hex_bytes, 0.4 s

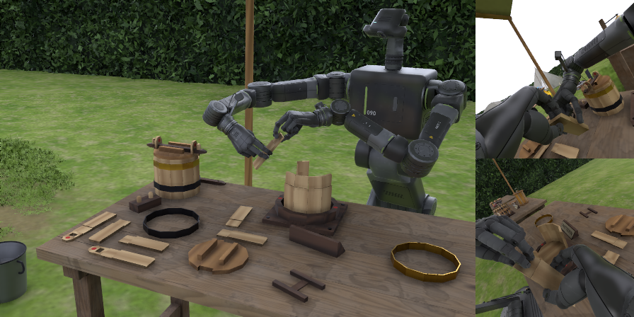R 97 453 1497, 76 60 25, 20 15 -97, 38, tips 15 19 125, 24 72 125, 6 72 125, -10 43 56, -22 41 51. L 146 402 1502, -65 76 -5, 73 64 26, 12, tips 15 -33 124, 24 -60 125, 7 -59 125, -10 -40 66, -21 -39 60. Base. Camera 638, 0 31 95, 100 0 0

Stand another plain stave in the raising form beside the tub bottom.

8017FD7F67EE809813C1E8008008008008008008008008008008008008008008007F6803815800800800FD18027E180780185880280084A802800800800800800800800800800
